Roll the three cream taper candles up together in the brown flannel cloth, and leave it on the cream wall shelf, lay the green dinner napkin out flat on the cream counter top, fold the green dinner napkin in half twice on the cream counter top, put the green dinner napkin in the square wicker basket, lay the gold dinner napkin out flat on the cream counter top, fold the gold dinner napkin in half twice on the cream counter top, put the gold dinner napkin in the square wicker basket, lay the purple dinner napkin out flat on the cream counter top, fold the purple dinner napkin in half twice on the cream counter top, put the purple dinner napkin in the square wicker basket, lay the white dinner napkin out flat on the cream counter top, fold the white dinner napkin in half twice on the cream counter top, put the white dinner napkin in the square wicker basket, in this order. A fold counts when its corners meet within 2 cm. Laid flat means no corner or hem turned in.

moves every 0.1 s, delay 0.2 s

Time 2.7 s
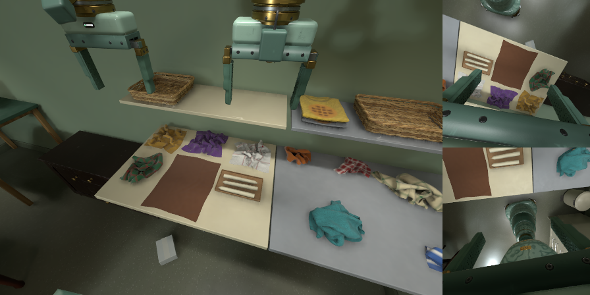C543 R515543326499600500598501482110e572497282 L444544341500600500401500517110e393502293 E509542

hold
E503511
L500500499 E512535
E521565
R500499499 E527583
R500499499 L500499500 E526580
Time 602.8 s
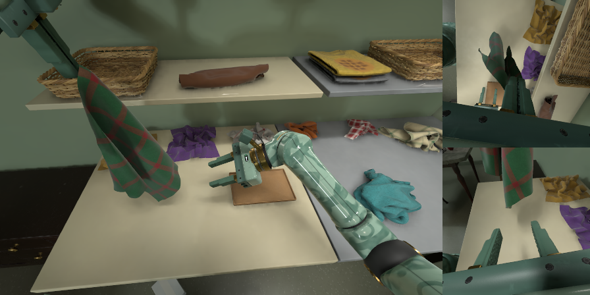C546 R490603322413549503493482598049e579603268 L437533321498597526493474596002e378504275 E506546

hold
hold
hold
hold
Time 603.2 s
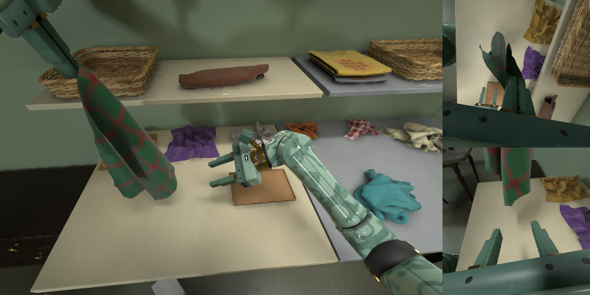C546 R490603322413549503493482598049e579603268 L437533321498597526493474596002e378504275 E506546

hold
hold
hold
hold
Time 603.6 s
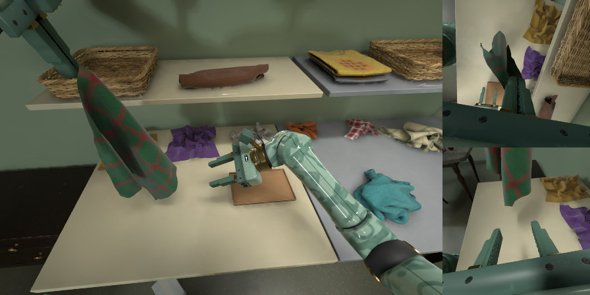C546 R490603322413549503493482598049e579603268 L437533321498597526493474596002e378504275 E506546

hold
hold
hold
hold
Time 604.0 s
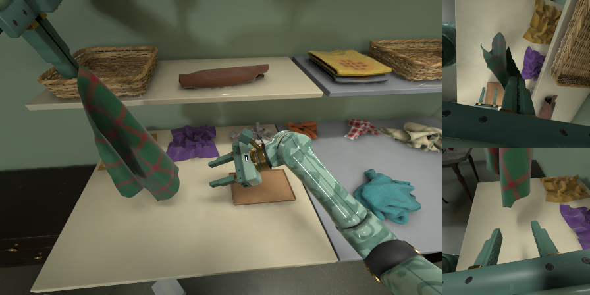C546 R490603322413549503493482598049e579603268 L437533321498597526493474596002e378504275 E506546

hold
hold
hold
R500499500499500501500 L500500499500497499500
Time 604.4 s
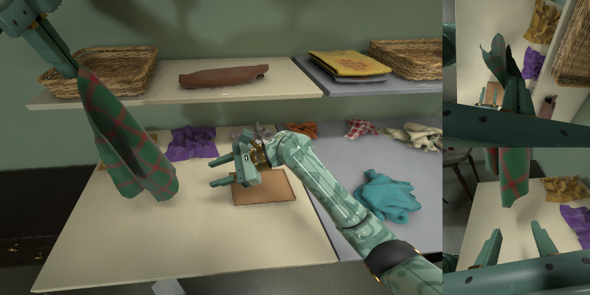C546 R490603322413549503493482598049e579603268 L437533321498597526493474596002e378504275 E506546

R499499499499501501500 L500500499500493498500
R499500499499501501500 L500499500500491497500
R499499499499501501500 L500499500500490497500
R499499499499502502500 L500500499500489498500
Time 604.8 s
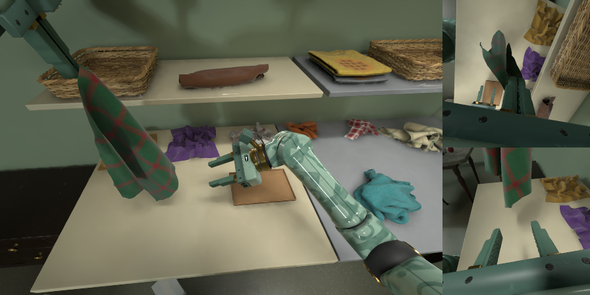C546 R489603322413549503494483598049e579603268 L437533321498597525486475596002e378503275 E506546

R499499498499502502500 L500500499500488498500
R498499498499501502500 L500499499500488497500
R498499498499501502500 L500499500501487496500
R498499498499502502500 L500500500501486496500
